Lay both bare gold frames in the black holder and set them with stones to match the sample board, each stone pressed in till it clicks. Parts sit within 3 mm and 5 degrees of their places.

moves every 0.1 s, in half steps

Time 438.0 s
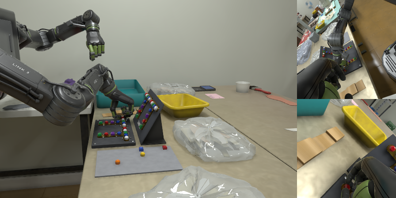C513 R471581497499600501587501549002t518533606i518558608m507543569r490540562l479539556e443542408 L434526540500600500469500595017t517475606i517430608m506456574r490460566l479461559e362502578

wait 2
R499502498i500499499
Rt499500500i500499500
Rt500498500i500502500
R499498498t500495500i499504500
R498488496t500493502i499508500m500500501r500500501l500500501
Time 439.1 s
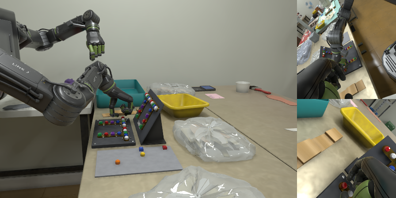C513 R470578495499600501587500549012t517527606i518566608m507543573r491540564l479539558e443542406 L434526540500600500469500595017t517475606i517430608m506456574r490460566l479461559e362502578

R488502486t500501500m500500501
R494512492
R495522496
R496526497
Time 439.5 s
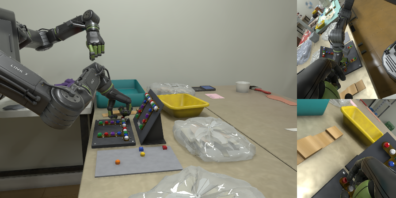C513 R469579494500600501587499549011t518528606i518565606m507543574r491540566l479539559e443543404 L434526540500600500469500595017t517475606i517430608m506456574r490460566l479461559e362502578

R495530496i499501502
R494528494
Ri499502505
Ri499503506
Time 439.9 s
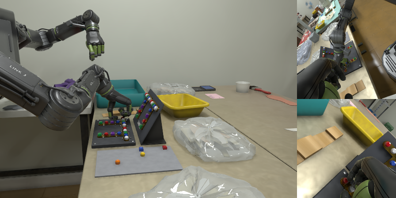C513 R469580494501600503587498548010t517529606i518564603m507543574r491540566l479539559e442544404 L434526540500600500469500595017t517475606i517430608m506456574r490460566l479461559e362502578

Ri498503507
R494520494t499493500i497512508
R494494494t498486505i495528514
R495468491t498483513i495540519e513482502
R499456480496494502500t500479516i497533516e520478487
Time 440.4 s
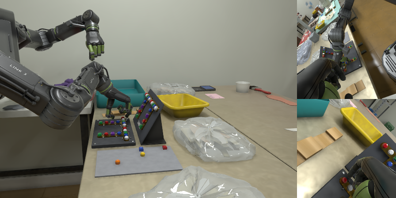C513 R468577493500600501587500549036t516516613i513590620m507543574r491540566l479539559e443542404 L433526540500600500468500595017t517475606i517430608m506456574r490460566l479461559e362502578

R495446466500486500500i502505505
R489438442500484500500t501491505
R486430423500484500500t500497501i501494501
R486428406500482500500t499498500
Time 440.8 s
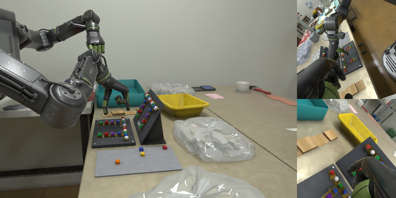C513 R467565482500600501582499558053t517500624i515595625m507543574r491540566l479539559e448538393 L434526540500600500469500595017t517475606i517430608m506456574r490460566l479461559e362503578

R485430397498482501500t498499500
R482436391498484501500e504468402
R482440387499484503500
R481446381501484502500
